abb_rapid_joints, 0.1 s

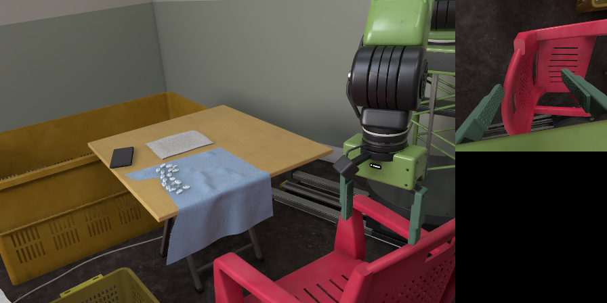R joints -14 56 84 0 39 14, 962 223 686, 0 0 -100, 0 -100 0, 104. Torso joints 531. Camera 1520 473 1091, -63 -66 -41, -70 71 -9
MoveAbsJ [-13.9,56.5,84.1,0.0,39.4,13.8], vmax, fine, tool0;
g_MoveTo 104.0;
Set_torso [530.7];

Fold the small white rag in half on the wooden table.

MoveAbsJ [-13.9,55.5,84.0,0.0,40.5,13.8], vmax, fine, tool0;
